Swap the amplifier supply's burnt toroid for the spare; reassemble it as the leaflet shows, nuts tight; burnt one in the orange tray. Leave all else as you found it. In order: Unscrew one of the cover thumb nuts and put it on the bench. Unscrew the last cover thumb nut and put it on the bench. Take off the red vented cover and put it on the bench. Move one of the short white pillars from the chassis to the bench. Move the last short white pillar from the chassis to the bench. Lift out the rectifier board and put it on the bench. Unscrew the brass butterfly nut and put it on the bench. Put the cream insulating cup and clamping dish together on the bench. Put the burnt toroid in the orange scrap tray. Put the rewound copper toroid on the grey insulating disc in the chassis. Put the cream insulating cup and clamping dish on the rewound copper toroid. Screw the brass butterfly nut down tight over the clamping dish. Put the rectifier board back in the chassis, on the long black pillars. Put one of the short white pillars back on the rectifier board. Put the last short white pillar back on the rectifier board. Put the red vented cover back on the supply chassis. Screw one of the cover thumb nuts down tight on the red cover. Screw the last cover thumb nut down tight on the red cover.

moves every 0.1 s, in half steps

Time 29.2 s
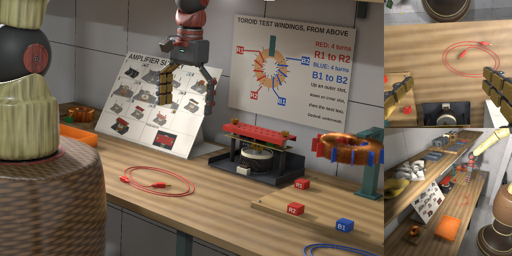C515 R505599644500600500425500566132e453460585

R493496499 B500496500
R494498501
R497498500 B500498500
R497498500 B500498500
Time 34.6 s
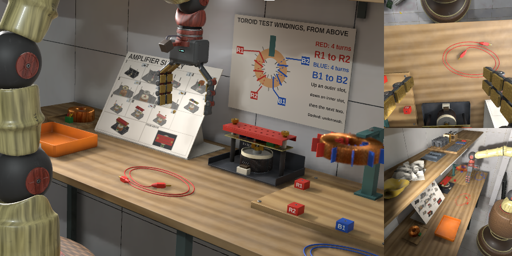C515 R505599644500600500425500566132e438508566

R501486498500502500500
R502478501500504500460
R502488510500512500460
R508510522500526500460
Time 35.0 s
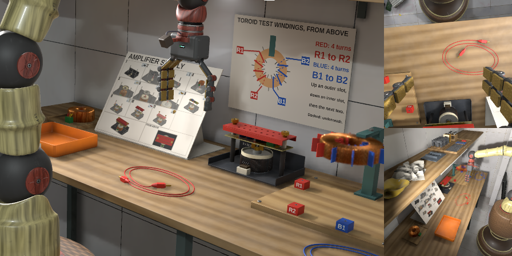C515 R505597645500600500429500570132e438508566

R522536540500546500500
R537552553500562500460
R554564561501578498460
R568564562501590498460
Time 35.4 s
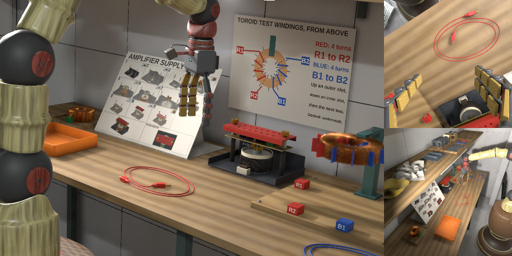C515 R514609657500600499469501595103e447512577

R577552564501598498460
R581536568501604498460
R581524572503606497460
R576516578503606497460
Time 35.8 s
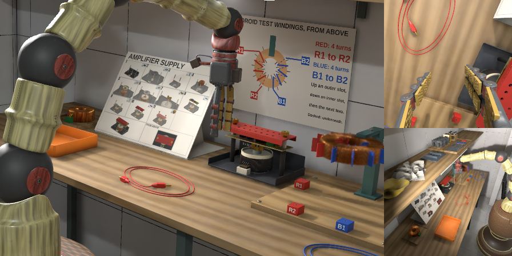C515 R530616672499600499541501591066e461521593

R568510585503606497500
R559506593503608497500
R543498596501604498500
R532490595501598498500
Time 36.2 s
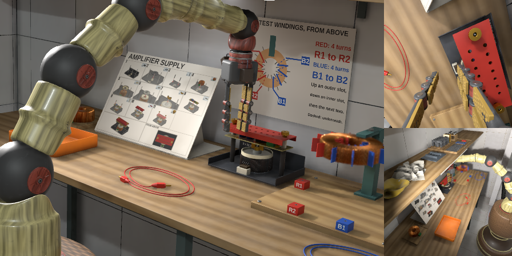C515 R541618691499600499592502540040e473535608

R518478583503584497500
R508470570503572497500
R501468562503564497500
R499476558501560498500
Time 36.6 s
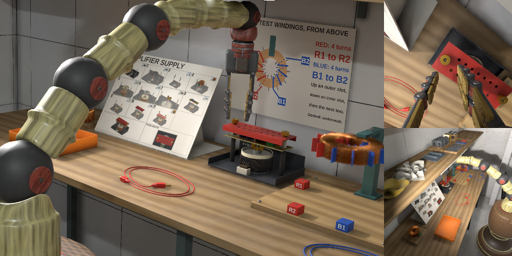C515 R542613706500600500599500490040e479547620

R498486547500546500500
R498492532500532500500
R498494512501516498500
hold
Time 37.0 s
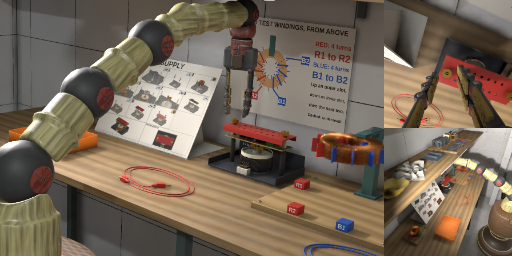C515 R542612712500600499595500470040e481556627

R498492493503500500500
R498496496
hold
hold
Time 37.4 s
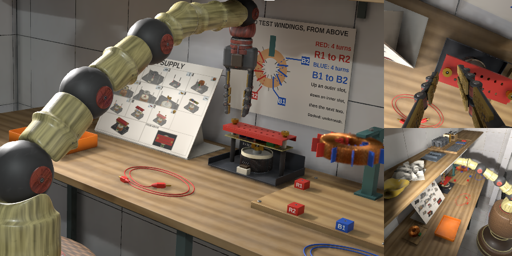C515 R542612712500600500595500470040e481555627

hold
R501496493
hold
R501498493
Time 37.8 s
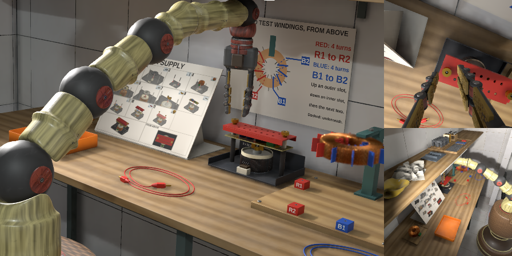C515 R542612712500600500596500470040e481555627

hold
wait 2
R497496497
R497496503 B497498500
R498496509 B495495500
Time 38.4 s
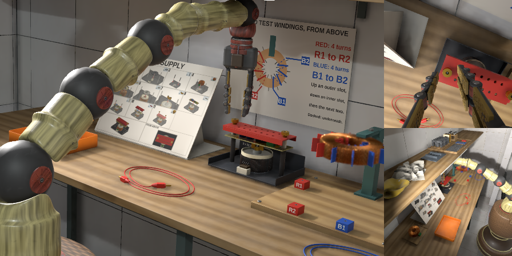C515 R542612712500600500596500470040e481556627

R499496507 B494494500
R499496504 B495496500
hold
hold
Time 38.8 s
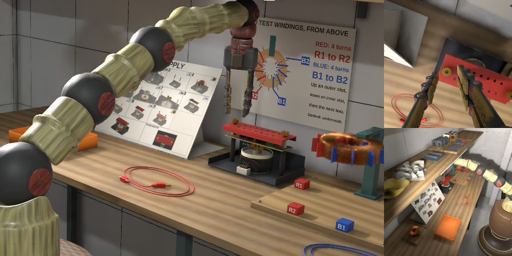C515 R542612712500600500596500470040e482560627

hold
hold
hold
hold
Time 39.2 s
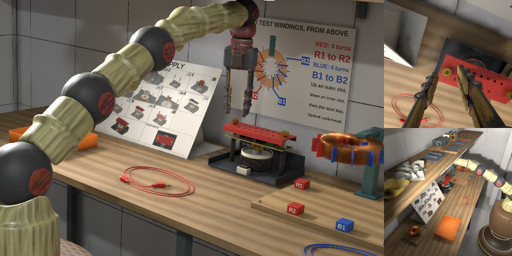C515 R542612712500600500596500470040e482560627

hold
hold
R495506496
R493514497500498500500
R493524497
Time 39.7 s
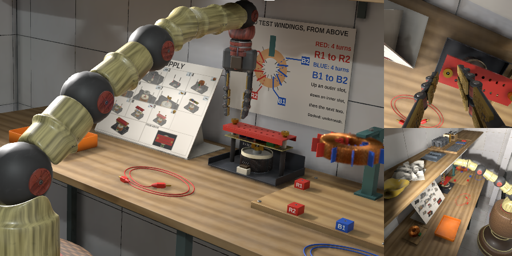C515 R541614712500600500596500471040e481559626

R495528496500498500470
R498526496
R499514494
R499506494
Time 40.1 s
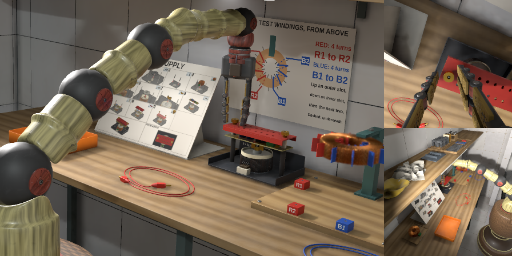C515 R541619712500600500596500472040e481558626

hold
hold
hold
hold
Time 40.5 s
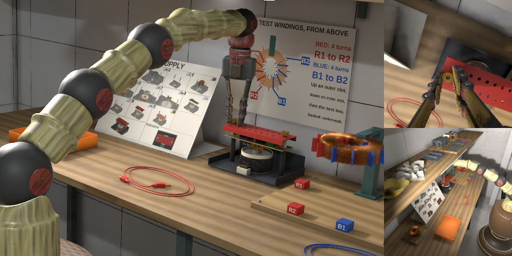C515 R542619712500600500596500472020e481558626

hold
R495496496500454500500
R497496495502408501500
R497496495502382501500
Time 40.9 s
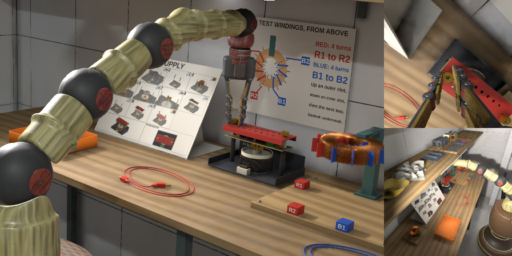C515 R542619712500600500599500511019e481557626

R497496495500380500500
R497496495500380500500
R497496495499380502500
R497496495499380502500
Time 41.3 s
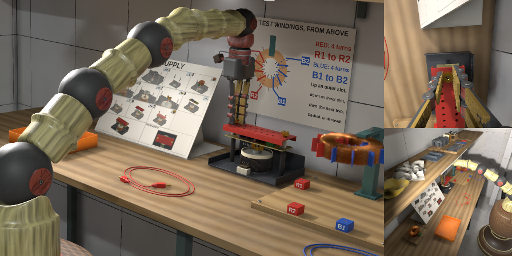C515 R542619712501600500558500582019e480557625

R497496495499380502500
R497496495499380502500
R497496495499380502500
R497496495499380502500
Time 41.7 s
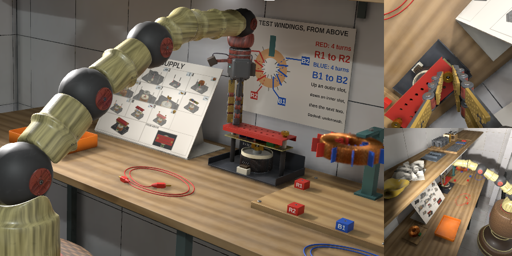C515 R542619712501600500478500598019e480557625

R497496495499380502500
R497496495499380502500
R498496493499380502500
R498496493499380502500
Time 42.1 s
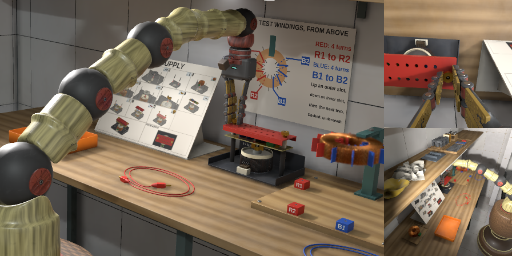C515 R542619712500600500413500549019e481557625

R498496496499380502500
R498496496499380502500
R498496496500380500500
R498496496500382500500
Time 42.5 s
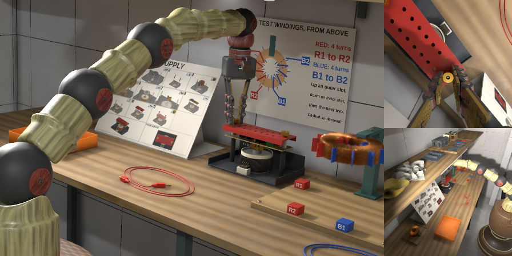C515 R542619712500600500406501467019e481558626

R498496496499382502500
R498496496499382502500
R498496496500382500500
R498496496500382500500
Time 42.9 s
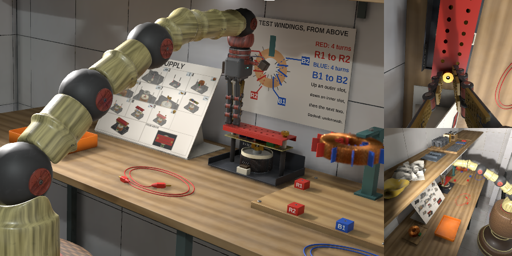C515 R542619712500600500451500413019e481558626

R498496496500382500500
R498496496500380500500
R498496496499386502510
R498496496499412502500
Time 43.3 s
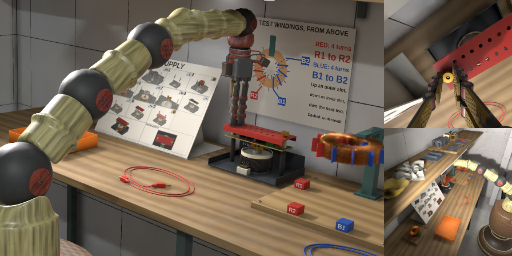C515 R542619712500600500532500405019e481558626

R498496496500444500500
R498496496500472500500
hold
R498496496
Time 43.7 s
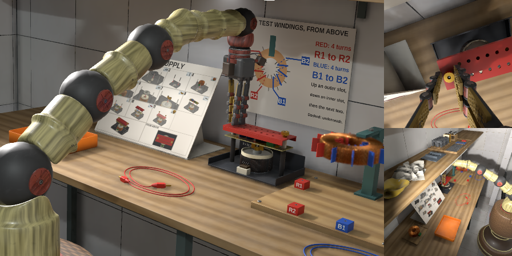C515 R541619713500600499556499417029e481559626

hold
hold
hold
hold
R498498496503548500500
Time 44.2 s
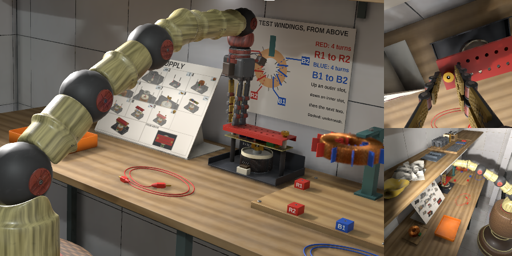C515 R541619712500600499555500417029e481558626

R499496494501594498500
R499496494500616500500
R500498497500618500500
R501500496500618500500
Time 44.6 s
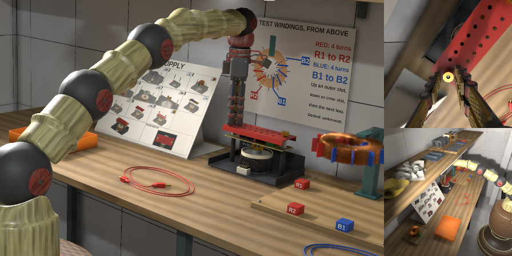C515 R541619712500600500486500401029e481558626

R499496494500618500500
R498496493500618500500
R499496494500618500500
R499498494500618500500
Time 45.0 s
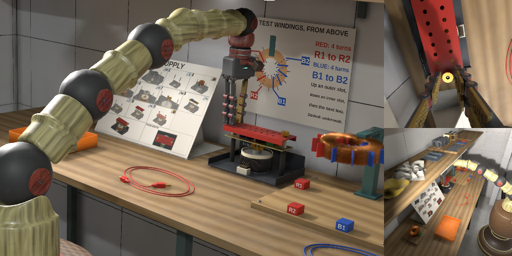C515 R542619712500600500417500444029e481558626

R499498494500618500500
R498498496501618498500
R499496494501618498500
R498496493500618500500
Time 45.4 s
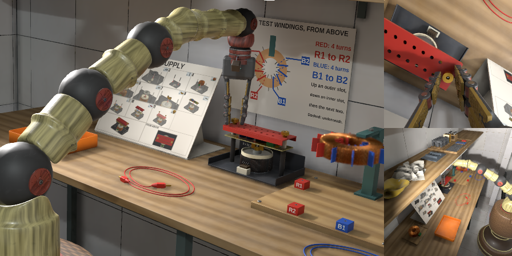C515 R542619712500600500403500524029e481557625

R499496494500620500500
R498498496500620500500
R498498496500618500500
R498496496500618500500
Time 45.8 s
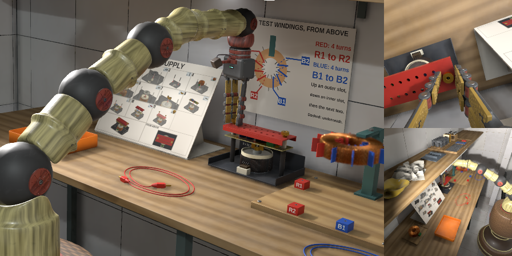C515 R541619712500600500445500583029e481557626

R498496496500618500500
R498496496500618500500
R498498496500618500500
R498498496501618498500
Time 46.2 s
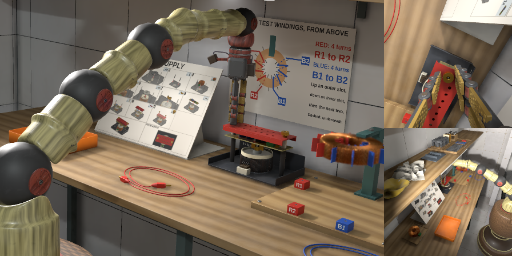C515 R541619712500600500535500594029e481558626

R498498496501618498500
R497496495501618498500
R498496496500614500481
R498496496500588500500
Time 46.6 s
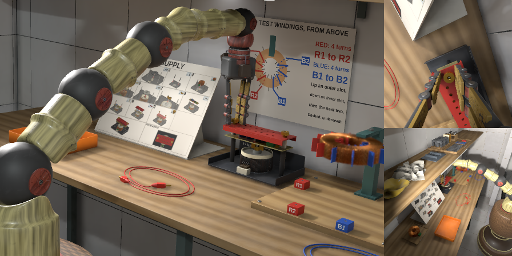C515 R541619712500600500592500538029e480557626

R501496496500556500500
R499498494500526500500
hold
hold
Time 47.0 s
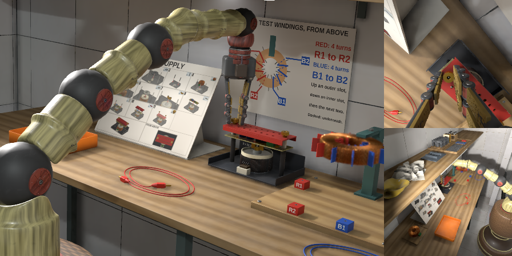C515 R541619712500600500599500513020e481558626

hold
hold
hold
R498496496502454501500
